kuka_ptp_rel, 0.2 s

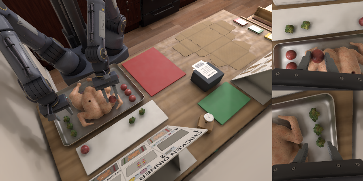R joints -8 18 -20 110 -18 51 6, 403 -299 69, -1 0 -100, -10 -99 0, 52. L joints -58 42 -24 100 -20 32 41, 469 -71 93, 41 -9 -91, -21 -98 0, 38. Torso joints 492. Base. Camera 904 -173 742, -50 28 -82, 56 82 -7

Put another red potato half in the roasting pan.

R: PTP_REL {A1 0.99, A2 4.72, A3 1.35, A4 -7.14, A5 1.82, A6 2.12, A7 -2.35}
L: PTP_REL {A1 -5.41, A2 -5.94, A3 -4.23, A4 10.55, A5 -2.62, A6 -3.71, A7 3.86}
L: GRIP(35.4)
